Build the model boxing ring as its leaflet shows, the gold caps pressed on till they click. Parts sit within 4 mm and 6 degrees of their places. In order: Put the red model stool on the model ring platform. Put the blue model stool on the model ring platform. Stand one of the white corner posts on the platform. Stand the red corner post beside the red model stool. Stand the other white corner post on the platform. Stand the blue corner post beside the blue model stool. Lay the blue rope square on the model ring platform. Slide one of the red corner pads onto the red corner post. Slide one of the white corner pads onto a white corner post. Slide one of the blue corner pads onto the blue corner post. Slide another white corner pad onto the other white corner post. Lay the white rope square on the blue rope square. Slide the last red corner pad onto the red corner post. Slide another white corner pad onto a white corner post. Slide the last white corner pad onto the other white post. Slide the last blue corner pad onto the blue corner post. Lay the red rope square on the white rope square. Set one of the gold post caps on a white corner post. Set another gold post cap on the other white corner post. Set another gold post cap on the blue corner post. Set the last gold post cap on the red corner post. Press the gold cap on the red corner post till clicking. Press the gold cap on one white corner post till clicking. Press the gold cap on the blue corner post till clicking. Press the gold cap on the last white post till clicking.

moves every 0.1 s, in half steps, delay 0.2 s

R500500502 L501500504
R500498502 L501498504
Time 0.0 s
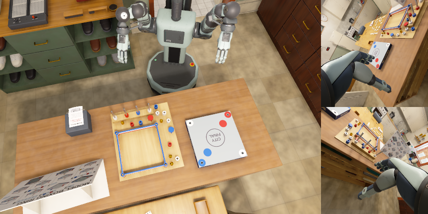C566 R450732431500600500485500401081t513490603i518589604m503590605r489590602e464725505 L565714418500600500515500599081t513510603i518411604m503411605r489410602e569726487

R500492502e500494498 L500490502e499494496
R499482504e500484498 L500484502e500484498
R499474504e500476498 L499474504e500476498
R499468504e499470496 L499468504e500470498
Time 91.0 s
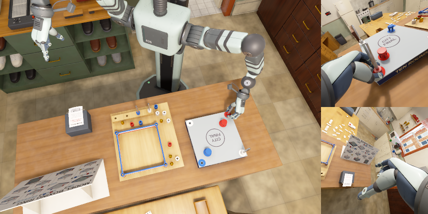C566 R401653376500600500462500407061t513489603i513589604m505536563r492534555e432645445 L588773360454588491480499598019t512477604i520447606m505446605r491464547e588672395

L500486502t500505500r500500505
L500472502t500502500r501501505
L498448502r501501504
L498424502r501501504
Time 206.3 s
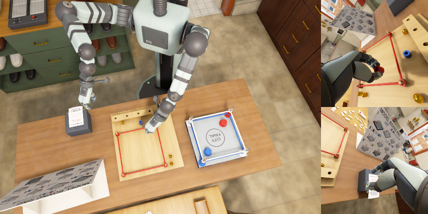C566 R409738359500600500464500407018t512518604i513561605m505536562r492534555e391671441 L488761334500600500573500568014t512473604i520447605m506447605r492466548e534658387

L606470490500484498500r500499499
L607470496500484498500
L608470502500484500500
L607470508500482500500
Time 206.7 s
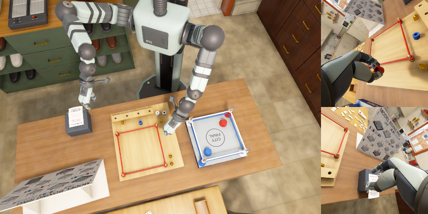C566 R410738359500600500464500407018t512518604i513561605m505536562r492534555e391671441 L510755331500600500565500576014t512473604i520447605m506447605r492465547e548653392

L606468512500482500500
L606470521502482498500
L604470525502484498500
L601470530500484500500e520480543
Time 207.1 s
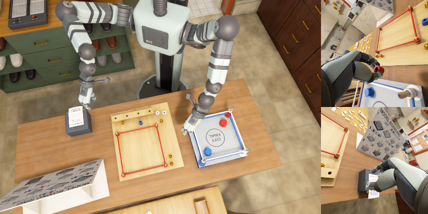C566 R410738359500600500464500407018t512518604i513561605m505536562r492534555e391671441 L530749332499600500556500583014t512473604i520447605m506447605r492464547e558650398

L600470536500484500500e493478536
L599470540500486498500e477478529
L596470545500486498500e475484521
L595472551500488500500e476488513
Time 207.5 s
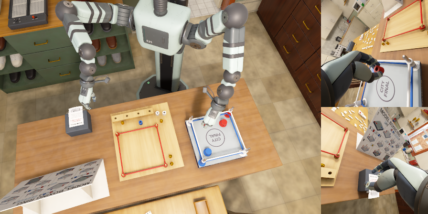C566 R410738359500600500464500407018t512518604i513561605m505536562r492534555e391671441 L555743339500600500545500589014t512473604i520447605m506447605r492464547e562645410

L594472554500488500500e480494504
L588480555500490500500e484500493
L579492554502492500500e492508479
L566512549502494500500e504516467
